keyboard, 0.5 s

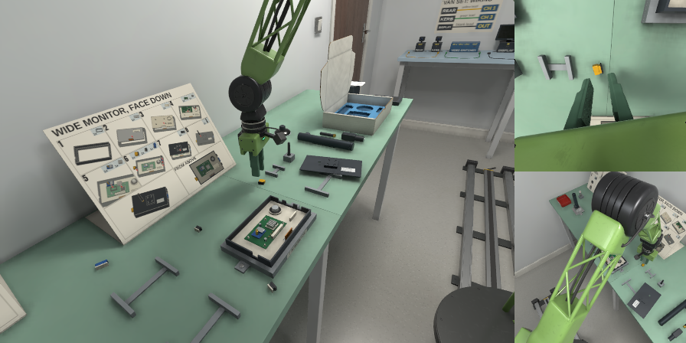R -28 409 657, 0 100 0, -34 0 -94, 26. Base. Camera 1246, -4 52 85, 100 8 0

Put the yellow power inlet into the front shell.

> f5 w1
